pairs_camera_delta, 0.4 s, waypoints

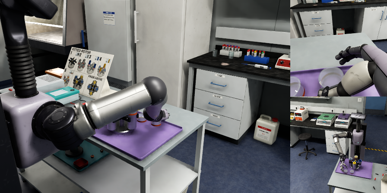R 58 101 1273, -31 32 90, 92 -14 37, 63, tips 12 1 104, 20 77 105, 5 76 105, -8 34 55. Base. Camera 627, 0 -93 -38

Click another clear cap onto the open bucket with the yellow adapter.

position x=+0 y=+19 z=+14 rotation rx=+0.1 ry=+0.1 rz=+0.0 grip=-16 thumb thumb_x=+0 thumb_y=+9 thumb_z=+0 index index_x=+0 index_y=-9 index_z=+0 middle middle_x=+0 middle_y=-7 middle_z=+0 ring ring_x=+0 ring_y=-1 ring_z=+0 | base forward=+0 left=+0 turn_left=+0.0
